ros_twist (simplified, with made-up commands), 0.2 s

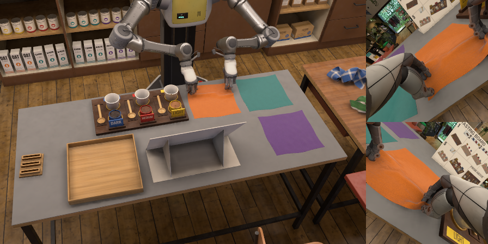R 585 -111 835, 3 1 -100, 100 5 3, 5, tips 17 38 133, 25 59 135, 7 59 135, -11 44 66. L 584 97 838, 3 0 -100, -99 12 -3, 32, tips 14 -25 135, 25 -73 136, 6 -73 135, -11 -44 71. Base. Camera 2008 -614 2231, -64 21 -74, 27 96 3

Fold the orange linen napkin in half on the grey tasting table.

right_twist: {linear: {x: 0.000, y: 0.000, z: 0.000}, angular: {x: 0.00, y: 0.00, z: 0.00}}
right_gripper: {position: 0.009}
right_thumb: {thumb_x: 0.000, thumb_y: 0.000, thumb_z: 0.000}
right_index: {index_x: 0.000, index_y: -0.001, index_z: 0.005}
right_middle: {middle_x: 0.000, middle_y: 0.000, middle_z: 0.000}
right_ring: {ring_x: 0.000, ring_y: -0.001, ring_z: 0.005}
left_twist: {linear: {x: 0.001, y: -0.002, z: 0.015}, angular: {x: 0.00, y: 0.00, z: 0.00}}
left_gripper: {position: 0.033}
left_thumb: {thumb_x: -0.002, thumb_y: -0.006, thumb_z: -0.001}
left_index: {index_x: 0.000, index_y: 0.000, index_z: 0.000}
left_middle: {middle_x: 0.000, middle_y: 0.000, middle_z: 0.000}
left_ring: {ring_x: 0.000, ring_y: 0.000, ring_z: 0.000}
cmd_vel: {linear: {x: 0.000, y: 0.000}, angular: {z: 0.00}}
